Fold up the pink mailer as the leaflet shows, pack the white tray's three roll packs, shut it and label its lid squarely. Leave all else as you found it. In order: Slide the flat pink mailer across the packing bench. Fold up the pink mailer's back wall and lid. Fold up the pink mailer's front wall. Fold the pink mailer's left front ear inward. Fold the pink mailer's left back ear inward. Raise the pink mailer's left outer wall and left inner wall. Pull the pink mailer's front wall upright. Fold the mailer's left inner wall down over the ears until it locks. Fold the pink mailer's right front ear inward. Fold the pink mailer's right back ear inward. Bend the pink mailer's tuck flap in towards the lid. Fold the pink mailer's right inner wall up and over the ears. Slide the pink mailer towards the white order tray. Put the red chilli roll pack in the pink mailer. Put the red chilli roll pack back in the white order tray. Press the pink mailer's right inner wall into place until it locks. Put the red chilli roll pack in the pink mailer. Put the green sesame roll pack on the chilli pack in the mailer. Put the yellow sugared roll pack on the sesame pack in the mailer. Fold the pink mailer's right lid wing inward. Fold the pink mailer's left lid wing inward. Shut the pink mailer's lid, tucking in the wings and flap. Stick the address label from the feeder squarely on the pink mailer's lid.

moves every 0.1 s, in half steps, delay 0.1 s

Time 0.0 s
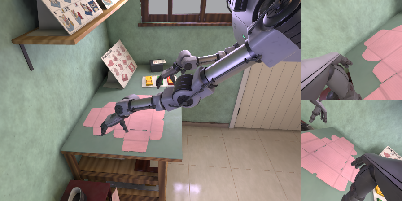C535 R520665526500600500401500512096t515488623i526605624m505606625r484606622l460602603e622601509 L446680445500600500599500488096t515512623i526395624m505394625r484394622l460398603e527591397

hold
Lt507496501i500497499m500499500
Lt537474501i501491496m500491499r500496499
Lt557443487i503475486m500478495r499486495l499495497
Lt548419466i504468477m500462483r497472485l498490493
Lt508414454i503471476m500466480r497470480l496484486
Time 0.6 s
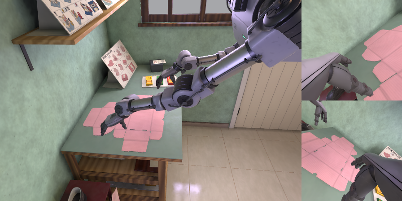C535 R520665525500600500401500512096t515488623i526605624m505606625r484606622l460602603e622601509 L446680445500600500599500488094t541497625i527389622m505387625r484391621l460398603e527591397

Lt485442465i502486486m500479484l496484484
Li500497497m500492492r499491492l498493493
Lt491493497i500502502m500500499l499497497
Lt493503507i499509508m500530520r501512510l500501501
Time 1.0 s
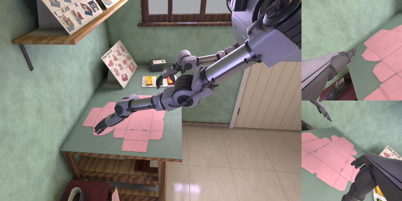C535 R520665525500600500401500512096t515488623i526605624m505606625r484606622l460602603e622601509 L446680445500600500599500488033t564401576i530358599m505348603r480358600l456381589e527591397

Lt490510514i498517514m500585516r506557522l506526514
Lt482516515i497524517m500604473r509597494l514568507
Lt479515511m500573443r507586452l516577470
Lt483509504r503542440l509549450
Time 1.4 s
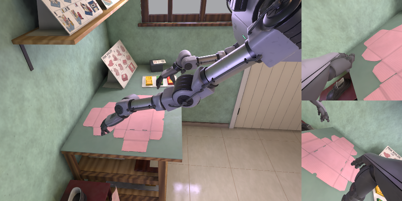C535 R520665526500600500401500512096t515488623i526605624m505606625r484606622l460602603e622601509 L446680445500600500599500488000t554407587i528372611m505413625r484398621l461399602e527591397

Lt492506501i499507503l502513462
Lt497505502m500500493
Lt498504503m500499495r500499497l500499496
Rt507504501i500503499m500501500 Lt498502501
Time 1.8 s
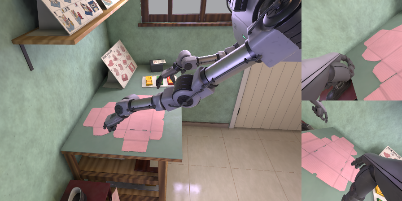C535 R520665526500600500401500512096t515488623i526605624m505606625r484606622l460602603e622601509 L446680445500600500599500488000t534420594i527389621m505461568r489463560l473464556e527591397

Rt537527501i501509496m500509499r500504499 Lm500499498
Rt557557487i503525486m500522495r499514495l499505497 Lt500500499
Rt548581466i504532477m500538483r497528485l498510493
Rt508585454i503529476m500534480r497530480l496516486
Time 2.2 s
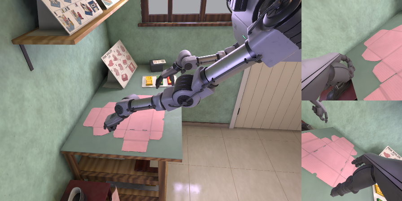C535 R520665526500600500401500512088t554514623i527616620m505618624r483612620l460603602e622601509 L446680445500600500599500488000t532422595i526390621m505460564r489462559l473464554e527591397

Rt485558465i502514486m500520484l496516484
Ri500503497m500508492r499509492l498507493
Rt491507497i500498502m500501499l499503497
Rt494497507i499491508m500476517r501488510l500499501
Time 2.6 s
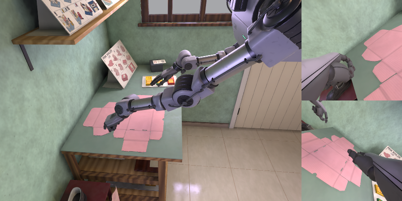C535 R520665525500600500401500512033t564599576i530642599m505652604r480642600l456619589e622601509 L446680445500600500599500488000t533422595i526390621m505460564r489462559l473464554e527591397

Rt490489514i498483514m500418518r506444522l506474514
Rt482484515i497476517m500394477r509404495l514432507
Rt478485511m500424442r507414452l516423470
Rt483489505m500473447r503457440l509451450
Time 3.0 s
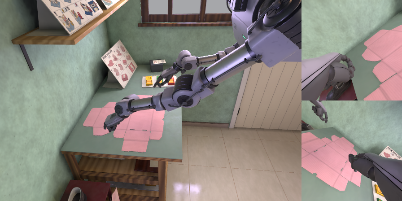C535 R520665526500600500401500512000t551590589i528624614m505567618r486580620l464584605e622601509 L446680445500600500599500488000t533422595i526390621m505460564r489462559l473464554e527591397

Rt492494502i499493503l502487462
Rt497496502m500500494
Rt498498502m500500498r500501496l500501496
Rt498499500 E509501
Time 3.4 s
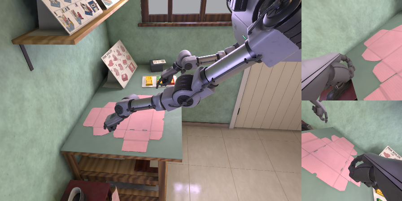C535 R520665526500600500401500512000t534579595i527611621m505540565r489537560l473536556e622601509 L446680445500600500599500488000t533422595i526390621m505460564r489462559l473464554e527591397

E531504
E564507
E599511
E627514
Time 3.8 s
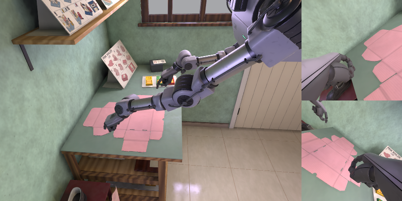C535 R520665526500600500401500512000t532578595i526610621m505540564r489538558l473536554e622601509 L446680445500600500599500488000t533422595i526390621m505460564r489462559l473464554e527591397

E642516
E644516
E632515
E607512
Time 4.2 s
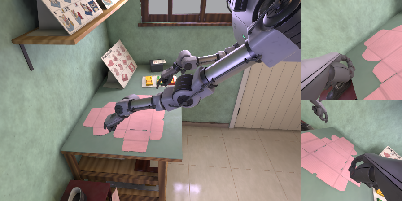C535 R520665526500600500401500512000t532578595i526610621m505540564r489538558l473536554e622601509 L446680445500600500599500488000t533422595i526390621m505460564r489462559l473464554e527591397

E572508
hold
hold
hold
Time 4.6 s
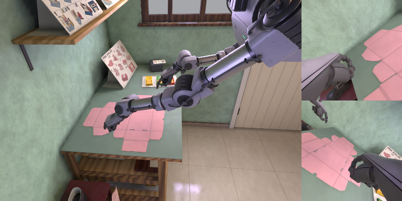C535 R520665526500600500401500512000t532578595i526610621m505540564r489538558l473536554e622601509 L446680445500600500599500488000t533422595i526390621m505460564r489462559l473464554e527591397

hold
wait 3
L500500498
L494504489497502505500
L489510474490508512500
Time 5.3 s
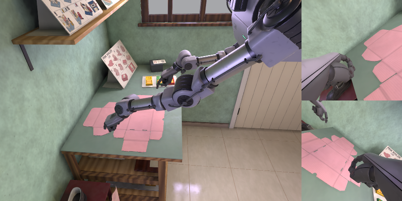C535 R520665526500600500401500512000t532578595i526610621m505540564r489538558l473536554e622601509 L446680445500600500599500488000t533422595i526390621m505460564r489462559l473464554e527591397

L481514457486512521500
L474516444482518530500
L467512437477524537500
L462504436476528544500
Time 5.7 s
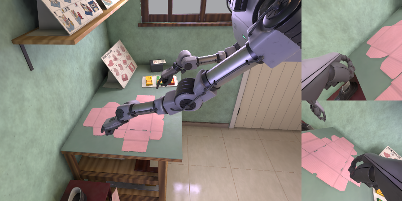C535 R520665526500600500401500512000t532578595i526610621m505540564r489538558l473536554e622601509 L441682437486599492597512479000t533422595i526390621m505460564r489462559l473464554e529594394

L461488451483532548500
L463472469492538551500
L469456496504544548500
L481446518511550543500e516516478
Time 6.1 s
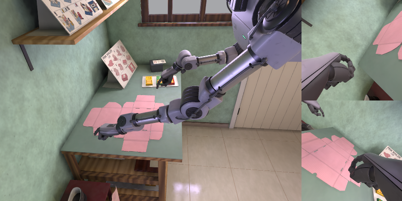C535 R520665525500600500401500512000t532578595i526610621m505540564r489538558l473536554e622601509 L432680426452587487581538456000t533422595i526390621m505460564r489462559l473464554e533598388

L499442535517556533500e518514486
L517442545519564521500
L534448546516566509500
L545452542510566498500
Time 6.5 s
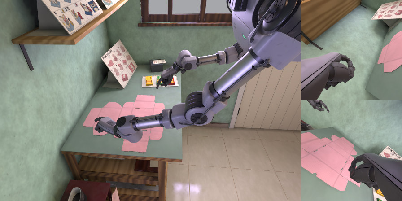C535 R520665526500600500401500512000t532578595i526610621m505540564r489538558l473536554e622601509 L430668434434573519548560436000t533422595i526390621m505460564r489462559l473464554e536601385

L553460532503562487500
L556472515497556476500
L558484496490548469500
L553490481483540467500
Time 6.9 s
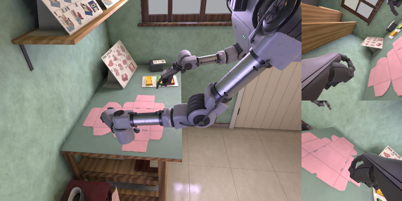C535 R520665526500600500401500512000t532578595i526610621m505540564r489538558l473536554e622601509 L442660441454576546520560423000t533422595i526390621m505460564r489462559l473464554e537602384

L549496472479530466500
L540498467477522468500
L532500469478516474500
L523498473482510481500
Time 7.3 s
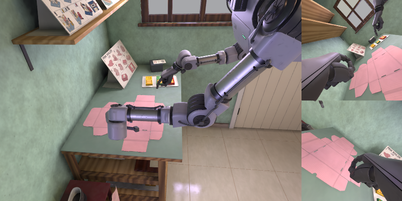C535 R520665525500600500401500512000t532578595i526610621m505540564r489538558l473536554e622601509 L453660436484589542514544411000t533422595i526390621m505460564r489462559l473464554e537602384

L514496481489504486500
L508498490494502493500
hold
hold
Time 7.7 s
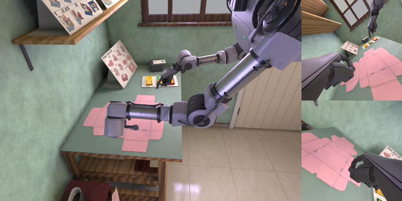C535 R520665526500600500401500512000t532578595i526610621m505540564r489538558l473536554e622601509 L458660431495594534513534407000t533422595i526390621m505460564r489462559l473464554e537602384

hold
R499494504496486499500
R499488506491470496500
R497484513491464498500
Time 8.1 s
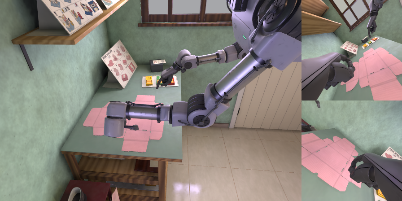C535 R520664526501600498400501506000t532578595i526610621m505540564r489538558l473536554e622600511 L458660431495594534513534407000t533422595i526390621m505460564r489462559l473464554e537602384

R495484513490464500500
R493488516489464504500
R488488523487464509500
R483490528489466515500
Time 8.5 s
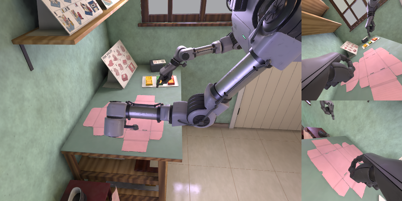C535 R518662528501600492402499480000t532578595i526610621m505540564r489538558l473536554e619592526 L457659431495594534513534407000t533422595i526390621m505460564r489462559l473464554e537602384

R477492535490470520500
R470496543491476526500
R463496548494480532500
R456496556499486535500
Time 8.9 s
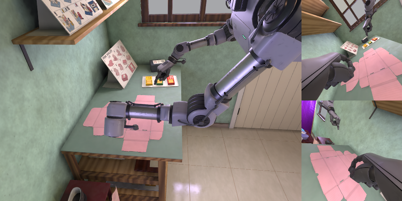C535 R513660536488598485410483461000t532578595i526610621m505540564r489538558l473536554e613584538 L458659431495594534513534407000t533422595i526390621m505460564r489462559l473464554e537602384

R456496556501492535500
R471496537500496522500
R488498513500498510500
hold
